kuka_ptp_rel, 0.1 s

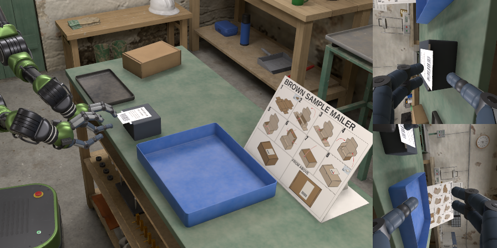R joints 64 1 113 46 -98 -66, 456 -500 1009, 96 26 -7, 7 2 100, 50, tips 0 -34 146, 12 33 147, -12 33 147. L joints -67 40 51 -29 -80 72, 511 -335 932, 94 5 -34, -34 -1 -94, 35, tips 0 27 146, 12 -25 147, -12 -25 147. Torso joints 628. Base. Camera 401 -1859 1878, 21 81 -54, 97 -25 0

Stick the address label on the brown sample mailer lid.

R: GRIP(50.2)
L: PTP_REL {A1 0.71, A2 0.36, A3 -0.74, A4 0.08, A5 0.68, A6 -0.44}
L: GRIP(23.7)
